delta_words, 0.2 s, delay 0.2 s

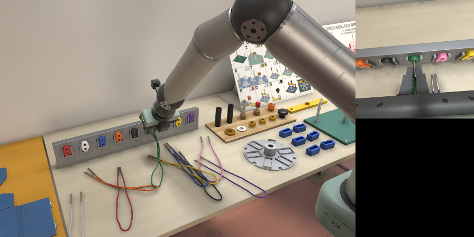R -84 526 863, -29 79 54, 89 0 47, 5. Camera 606, 0 49 87, 100 0 0

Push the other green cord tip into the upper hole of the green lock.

R up 1 away 1 tipnear 1 tipright 1 close 5
